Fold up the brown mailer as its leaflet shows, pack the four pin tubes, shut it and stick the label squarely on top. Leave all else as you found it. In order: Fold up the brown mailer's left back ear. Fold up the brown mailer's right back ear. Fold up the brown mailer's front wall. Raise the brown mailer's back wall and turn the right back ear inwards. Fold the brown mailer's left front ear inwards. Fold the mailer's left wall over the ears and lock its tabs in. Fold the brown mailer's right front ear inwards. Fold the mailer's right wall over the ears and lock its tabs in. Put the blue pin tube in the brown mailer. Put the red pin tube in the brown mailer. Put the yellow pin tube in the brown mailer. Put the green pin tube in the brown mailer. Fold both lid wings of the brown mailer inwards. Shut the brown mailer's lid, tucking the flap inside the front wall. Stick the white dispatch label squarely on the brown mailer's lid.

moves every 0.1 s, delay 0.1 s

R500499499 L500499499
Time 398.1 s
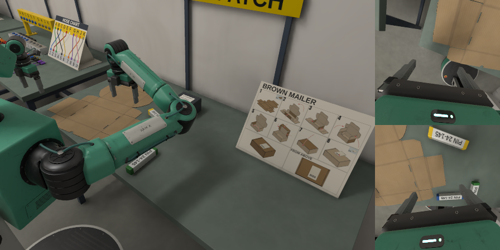C536 R434648496500600499588500452110e495630438 L314653533500600500588500452110e238638498

R500498499 L500498499
R500494498e500496500 L500494498e501496501
R501490498e500491500 L501489498e501491501
R501485498e500486500 L501485498e501486501
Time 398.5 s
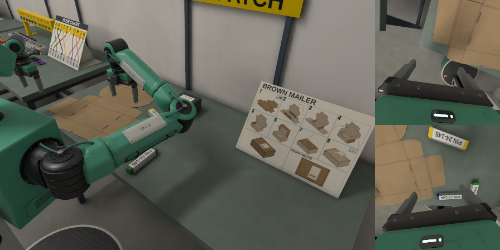C536 R434646496500600499588500452110e495630438 L314651534500600499588500452110e238637498

R500482499e500483500 L500481499e502483501
R500477499e499479501 L500477499e502481502
R500473499e499477501 L500473499e503480503
R501473498e499477501 L500473498e503480503
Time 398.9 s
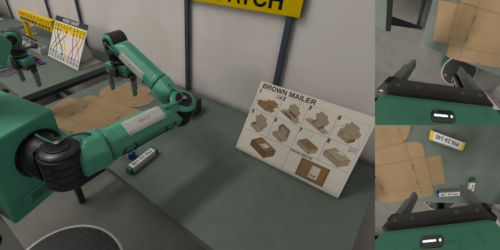C536 R434637496500600499588500452110e495622438 L314643534500600500588500452110e238629498

R501477498e500478500 L501476498e502480502
R500478499e500479500 L501477499e502480502
R500479499e499480501 L500479499e501480501
R500479499e499481501 L500479499e501481501
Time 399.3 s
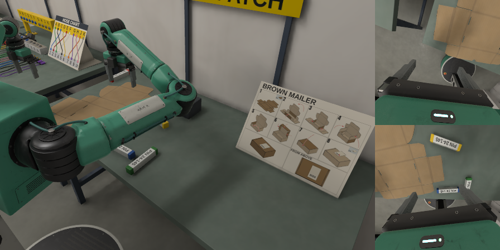C536 R434627496500600499588500452110e494612438 L314632534500600500588500452110e239620499

R500478498e500480500 L500478498e502480501
R501477498e500478500 L500476498e502479501
R501477498e500478500 L500476498e501479501
R500479499e499480501 L501478499e502481502
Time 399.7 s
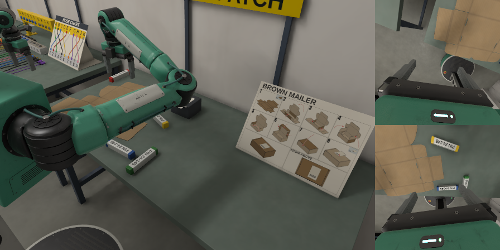C536 R434618496500600499588500452110e494602438 L314623533500600500588500452110e239611499

R500480499e499482501 L501480499e502482502
R500481499e500482500 L500481499e501482501
R501481498e500482500 L500481498e501483501
R501482498e500484500 L500482498e502485501
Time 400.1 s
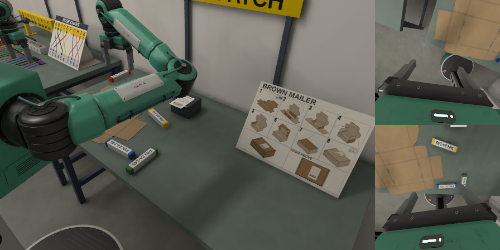C536 R434609496500600499588500452110e494594439 L314615534500600500588500452110e239602499

R500479498e499481501 L501479498e502482502
R500480499e499481501 L501479499e502481502
R500481499e500482500 L500480499e502483501
R500480498e500481500 L500480498e501481501
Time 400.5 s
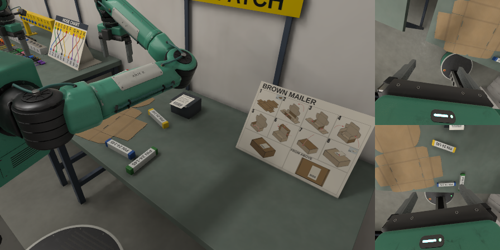C536 R434601496500600499588500452110e494586439 L314606534500600500588500452110e239594499

R501481498e500482500 L500481498e501482501
R501482498e500484500 L500481498e501484501
R500481499e499482501 L501480498e502483502
R500481499e499482501 L501480499e502483502
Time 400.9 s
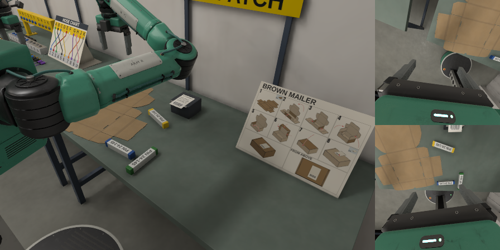C536 R434593496500600499588500452110e495578438 L314598534500600500588500452110e239586498

R500480498e500481500 L500480499e502483502
R501481498e500482500 L500481498e501483501
R501484498e500485500 L500484498e500483500
R500489498e500489500 L501489498e500485499
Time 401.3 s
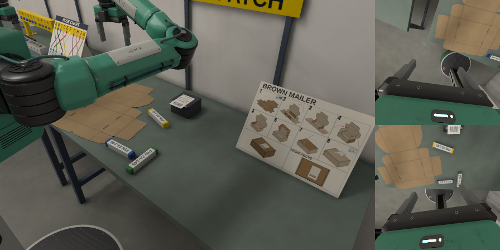C536 R434585496500600499588500452110e495569438 L314590534500600500588500452110e239577499

Re500494500 L501494498
hold
L500499499
R501497499
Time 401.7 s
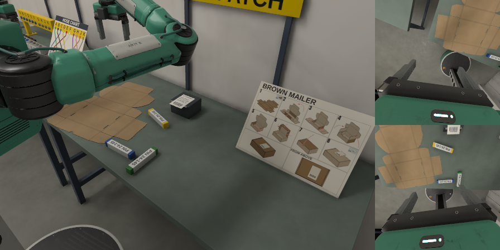C536 R434584496500600499588500452110e495566438 L314589533500600499588500452110e238574498

hold
hold
B500503499
B501510496
B501519492
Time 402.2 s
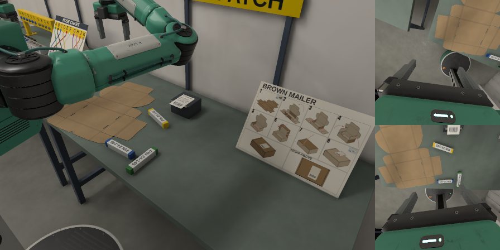C536 R434583496500600499588500452110e494566438 L314588534500600500588500452110e238574498

B502529489
B502538485
B503546482
B503552479
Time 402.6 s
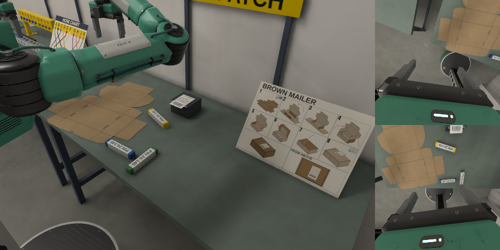C536 R428583500500600499586500449110e486566440 L309588541500600500586500449110e232574509

B504557477
B505561476
B505565475
B505566474
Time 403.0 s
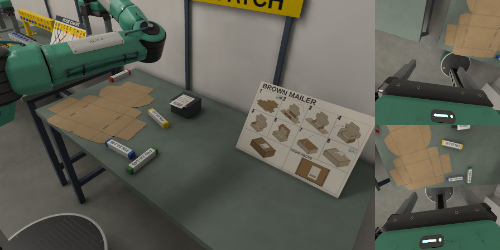C536 R415583509500600499582500443110e469566445 L299588558500600500582500443110e220574530

B505565474
B505563475
B504559476
B503555478
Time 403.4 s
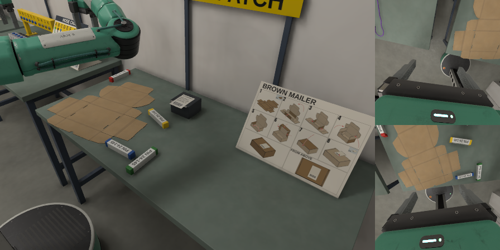C536 R400583520500600499578499437110e450566452 L289589578500600499578500437110e209574557

B503549481
B503541484
B502533487
B501524490
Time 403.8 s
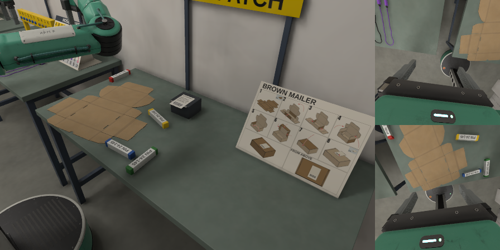C536 R390583529500600499574499432110e436566458 L282589594500600499574500432110e201574577

B501514494
hold
hold
hold
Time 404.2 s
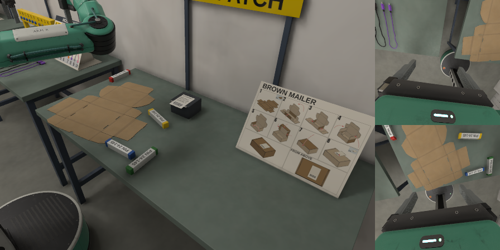C536 R387583532500600499572499431110e432566460 L281589599500600499572500431110e199574584

hold
hold
hold
R499500498500500501500
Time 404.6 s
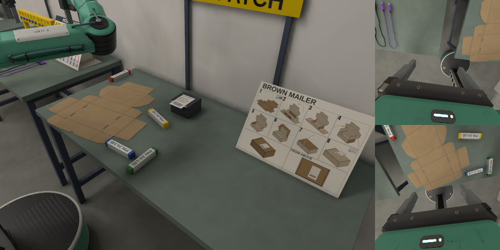C536 R388583532500600499572500431110e431566460 L281588598500600500572500431110e199574583

R497501497500501503500
R492502498500501505500e500500500
R486503500500502507500e500499500
R481503500500503510500e500500500
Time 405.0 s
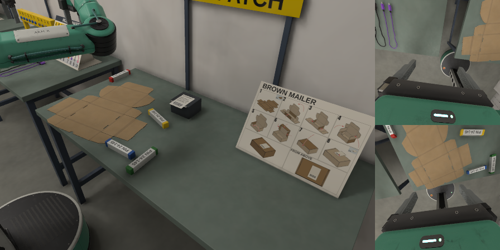C536 R386584532496600499572502430110e432566460 L281588598500600500572500431110e199574584

R477504500500504513500e501503498
R474503500499505515500e501503498
R470501499498506518500e501501498
R466499499497508521500e502503496
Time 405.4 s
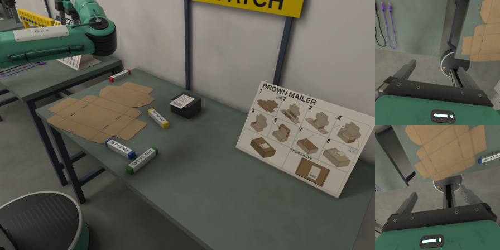C536 R376586533478597498566514426110e432567459 L281588599500600500572500431110e199574583

R463496499495510523500e502503496
R462491499493512525500e502503496
R461486500491514527500e502502496 L500499498
R461481502488516529500e502504496
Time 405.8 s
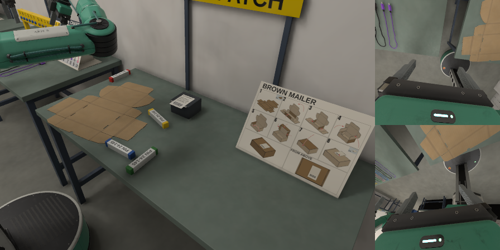C536 R360584533447585497547527416110e433567458 L281588598500600500572500431110e199574584

R464475504485518531500e502505496 Le500499500
R468470508482520533500e502505495
R474466513478521534500e502505495
R482465519474523535500e502506495
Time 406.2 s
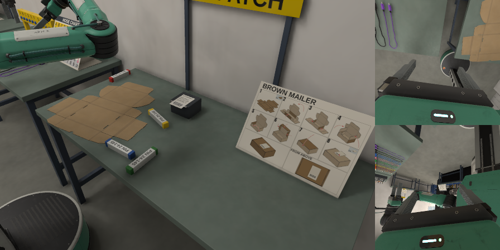C536 R345574535415553500512519403110e434568456 L281588598500600500572500431110e199574584

R491465527470524535500e502506495
R500469534466526536500e501505497
R508477542463527536500e501507497
R516490547460527536500e500506499
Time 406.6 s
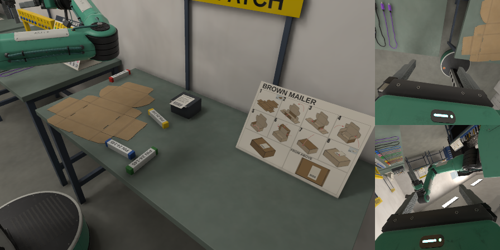C536 R340560547403509521478471407110e434569454 L281589598500600500572500431110e199574584

R523506550458527535500e499506501
R530521550457527533500e499507501
R535536547455527533500e499508501
R538550541454528533500e499507501
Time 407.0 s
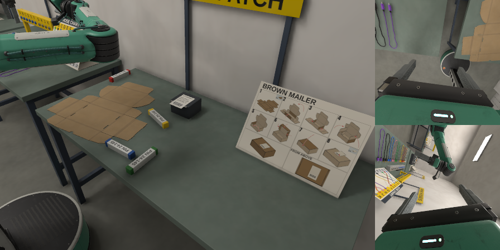C536 R349562569420489559479413455110e434571453 L281588598500600500572500431110e199574584

R541562532454529532500
R543572523455530530500
R546579514456531528500
R549581506457533527500
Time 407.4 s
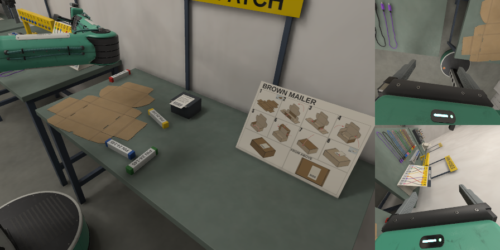C536 R366588584454511588521405523110e434574454 L281588598500600500572500431110e199574584

R550579497459535525500
R548575488461535522500
R542571478463534520500
R535565468464534518500
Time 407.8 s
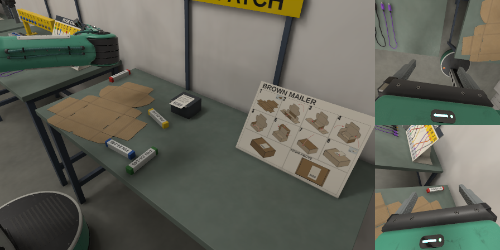C536 R387623584486555582570447547110e433576456 L281589598500600500572500431110e199574584

R527559461465532516500
R519550457467530514500
R513542454469528512500
R508534454471525510500e495503509
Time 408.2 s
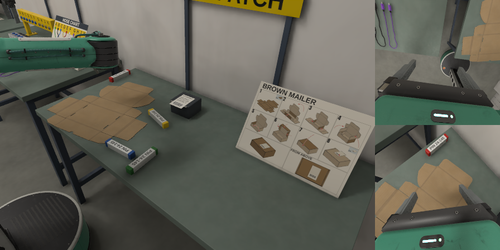C536 R399649569500588547597488523110e431579458 L281588598500600500572500431110e199574584

R503526455473523508500
R500518457474520507500
R498514460476517506500
R497508465479515505500
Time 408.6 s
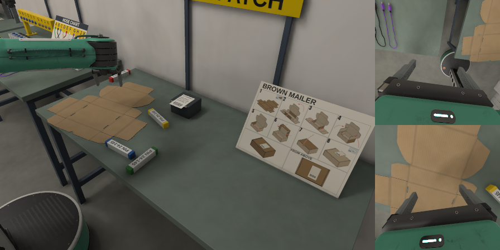C536 R401661550498600507599503489110e430581460 L281589598500600500572500431110e199574584

R496504470481513504500
R496502474484511503500
R496501479487508502500e497499505
R497499483490506501500e497499506
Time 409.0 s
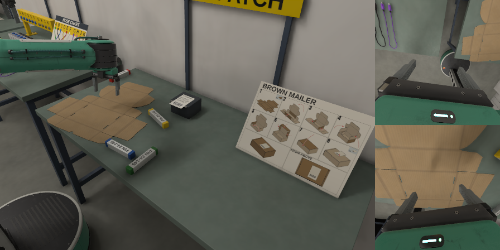C536 R400664537490597480595503469110e429583462 L281589598500600500572500431110e199574584

R497498488492504501500
R498499492495503501500
R500499495
hold
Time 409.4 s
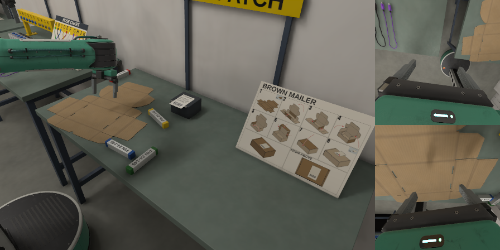C536 R399664532487594469592500462110e428583463 L281588598500600500572500431110e199574584

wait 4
R500499498
hold
hold
L503501495500501500500
L518510478501508500500e512500507
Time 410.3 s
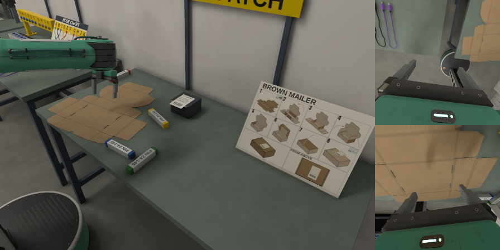C536 R399663531487594469592500462110e428582462 L281588598500600500572500431110e199574584

L534521460501514500496e520497512
R500499498 L541526452501517500500e530501516
L542527450501518500500e540507518
L542527450501518500500e547507519
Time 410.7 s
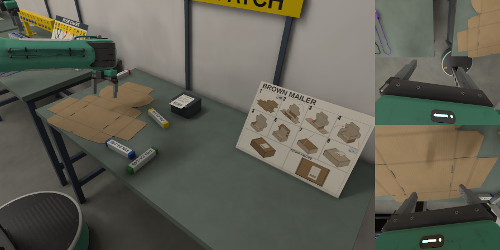C536 R399663531487594469592500462110e428582462 L293596585500600501560501420106e207574588

L542526451501518499496e551506518
L542526450501518499500e557505516
L542526450500519500500e563510513
L542527450500518500500e567512508
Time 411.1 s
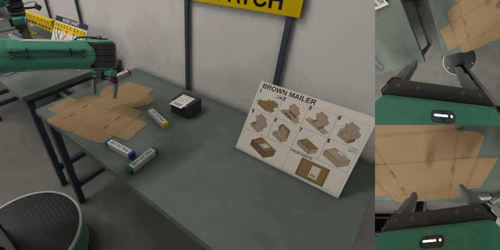C536 R399663531487594469592500462110e428582462 L312609565500600503536503407102e229576596

L542527450501518499496e568508504
L542526451501518499500e570509498
L542527451501518500500
L542527451501518499500
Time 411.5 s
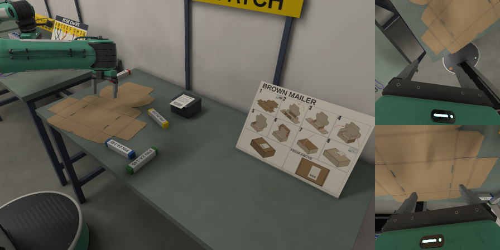C536 R399663531487594469592500462110e428583462 L330621545500600505509504401098e258580598

L542527451501518499496
L541527451501518499500
L542527451501518499500
L542527451500518500500
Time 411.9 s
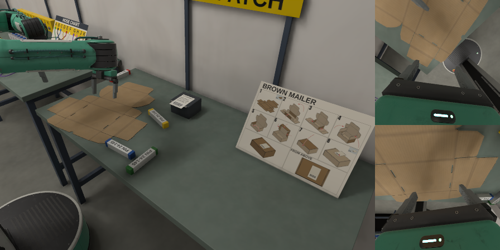C536 R399663531487594469592500462110e428582462 L349633524502600506482506402094e288589590

L542528452500518500496e552512464
L538535456501517499500e543514464
L532543462501514499500e532519466
L519555476500508499500e514526475
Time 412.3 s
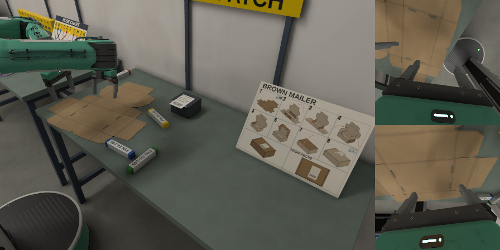C536 R399663531487594469592500462110e428582462 L367647504503600507457507410090e311595574

L508559490e499528486
L501539498
L499513501
L499501501500500499500
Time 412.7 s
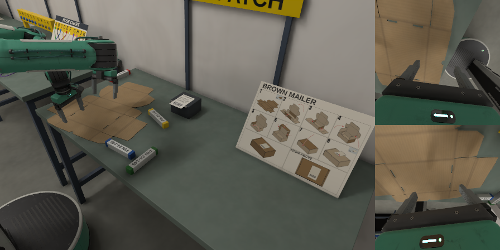C536 R399663531487594469592500462110e428582462 L373668498503600507451508413090e315605566

hold
R499503499500500500475 L500503500
R498524499 L503525502
R496547498500500500472 L505546503
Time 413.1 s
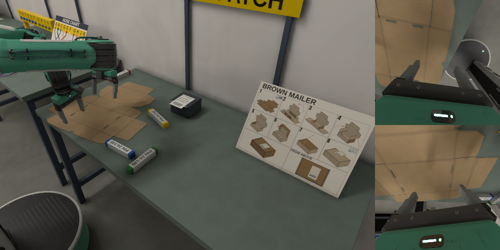C536 R399664531487594469592500462100e428583462 L373669498504600507451508413090e314605566

R496554497e487529508 L503545503
R497547498e487524509 L500532501
R498533499 L499520500
R498521499 L498513499
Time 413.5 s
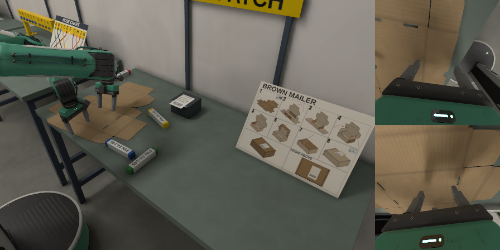C536 R398685530487594468592500462072e424594465 L375687499504600507451508413090e312613563

R499514499 L499509499
R500511500 L499510500
R500512500 L499511500
hold
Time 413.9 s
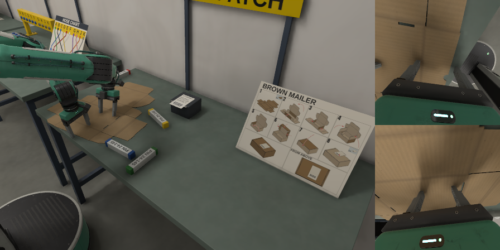C536 R397690530487594469592500462072e422597466 L374690499504600506450507413089e312615562

L499510500
hold
R500511499 L499509501
R499511498 L500506507
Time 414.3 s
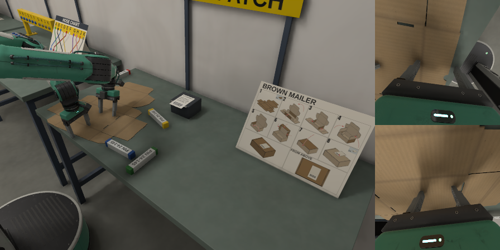C536 R397690530487594468592500462072e421597466 L375690499503600505450505413089e311615562

R499510497 L502503513
R498510496 L503502517503499498500
R498510495 L504501516
R497510494 L503500510
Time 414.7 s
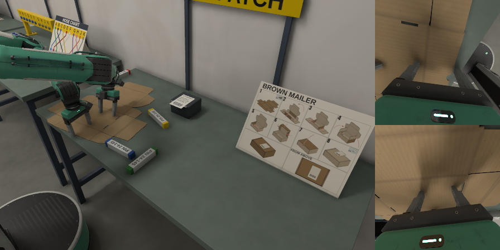C536 R397690530487594469592500462072e422597465 L375690502503600504451505413091e310615564

L503498508
L502496508
L502493508
R497510494 L503491508
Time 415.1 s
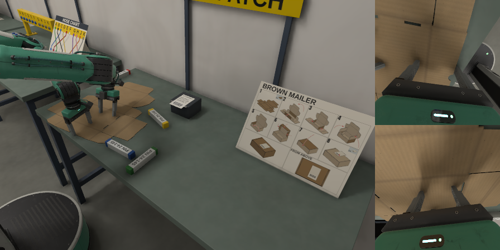C536 R397690530487595470592500461072e422597465 L375689503503600504451505413092e310614564

L503489508e504489504
L504486509503500499500
L505484510
R497510495 L505482511504499498500
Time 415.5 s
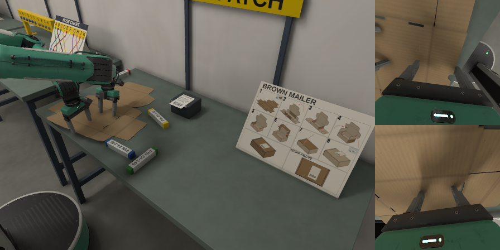C536 R398690530487595470592500461072e422597465 L375685503503600505451506413092e311611565

R498510495498499501500 L503482506505500497488
R498510496 L501483504505500497500
L501486503505500497472
R499510497 L500489501506500497500
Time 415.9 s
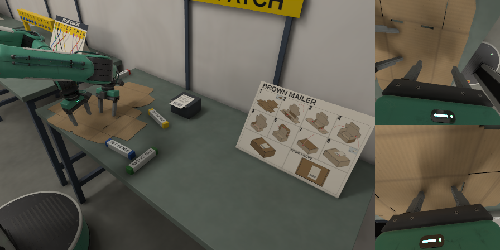C536 R398690530487594469592500461072e422597465 L377678507507599511451513414078e312607567

L501492503509500495478
R499510497 L507496517517500490500
R499510498 L512501532523500487500
L511508535518500490500e504492501
